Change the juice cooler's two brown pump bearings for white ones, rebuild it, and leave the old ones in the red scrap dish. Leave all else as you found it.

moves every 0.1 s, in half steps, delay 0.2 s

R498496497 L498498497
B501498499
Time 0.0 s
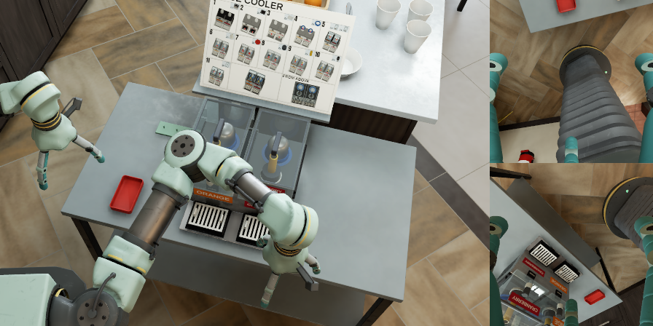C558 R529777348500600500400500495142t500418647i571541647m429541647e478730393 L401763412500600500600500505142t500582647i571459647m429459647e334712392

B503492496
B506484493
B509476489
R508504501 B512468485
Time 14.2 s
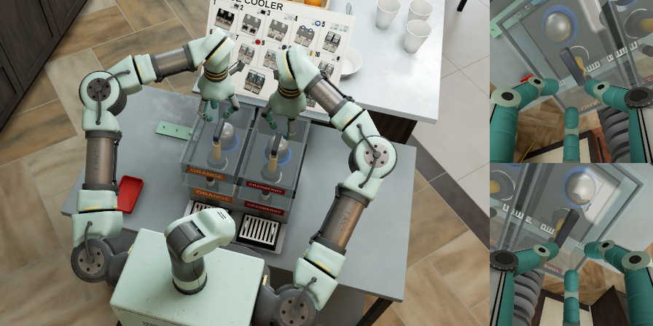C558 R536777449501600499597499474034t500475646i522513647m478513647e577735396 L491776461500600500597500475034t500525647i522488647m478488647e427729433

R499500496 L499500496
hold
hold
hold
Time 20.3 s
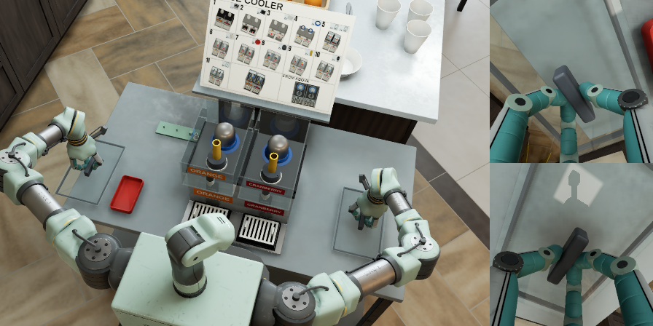C558 R611873430499600500597501475009t500481646i506507642m494507642e615790363 L382869475500600500597500474009t500518646i506492642m494492642e363781413

L500514497
hold
hold
hold
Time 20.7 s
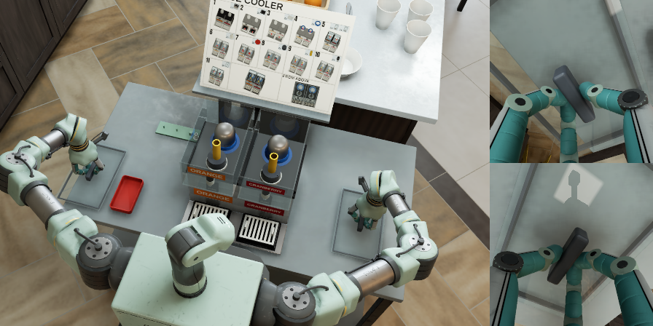C558 R611875430499600500597501475009t500481646i506507642m494507642e614791363 L382875475500600500597500474009t500518646i506492642m494492642e364784414

Li482517484m518516484
Ri484485486
hold
L502496496
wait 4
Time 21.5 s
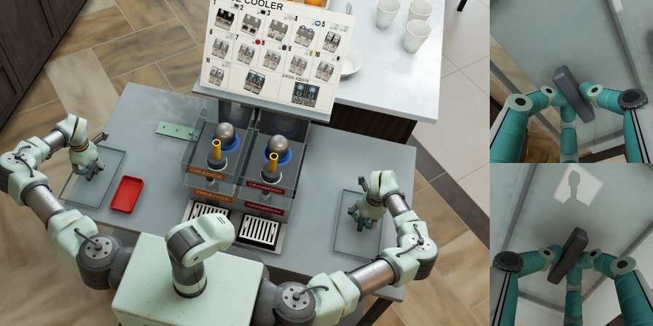C558 R611875430499600500597501475009t500481646i506507642m494507642e614791363 L382876475500600500597500474009t500518646i506492642m494492642e364784414

Rt500513494i492492493m509492493 Lt500487494i490509493m510509493
Rt500499500i499500500m501500500 Lt500501500i499500500m501500500
R500494497t500499500i501501500m499501500 L500494497t500501500i501499500m499499500
R500490497t500498500i502501500m498501500 L500490497t500502500i502499500m498499500
R499480498t500497500i503501500m497501500 L500480497t500503499i503499499m497499499
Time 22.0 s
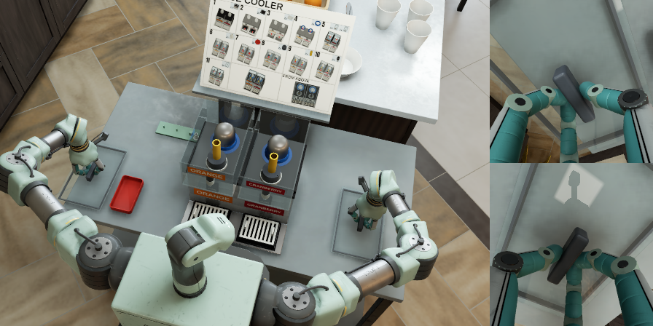C558 R611875430499600500597501475010t500480646i506508642m494508642e614791363 L382876475500600500597500474011t500519646i506492643m494492643e364784414

R499466498t500492499i510505501m490505501 L500466497t500508500i511496501m490496501
R498446497t500483500i521509503m479509503 L503446498t500516500i521491503m479491503
R496424498t500482500i524511503m476511503 L505428496t500518500i524490503m476490503
R490396500500504500500t500489501 L515404494500498500500t500512500i518492502m481492502
